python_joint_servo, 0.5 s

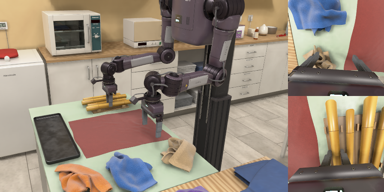R joints -4 3 12 88 -33 -83 22, 415 -276 835, 0 0 -100, -1 -100 0, 29. L joints -4 -9 14 103 -47 -100 31, 409 223 922, 0 0 -100, 0 -100 0, 110. Torso joints 902. Base. Camera 905 1125 1482, -42 -83 -38, -90 45 2
right.servo_j([-0.069, 0.050, 0.207, 1.529, -0.583, -1.455, 0.383])
right.gripper.move(0.029)
left.servo_j([-0.073, -0.149, 0.251, 1.800, -0.812, -1.744, 0.541])
left.gripper.move(0.110)
torso.move(0.902)
base.move(0.000, 0.000, 0.000)

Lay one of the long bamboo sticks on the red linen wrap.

right.servo_j([-0.051, -0.045, 0.262, 1.666, -0.652, -1.615, 0.317])
right.gripper.move(0.025)
left.servo_j([-0.072, -0.149, 0.251, 1.798, -0.812, -1.744, 0.542])
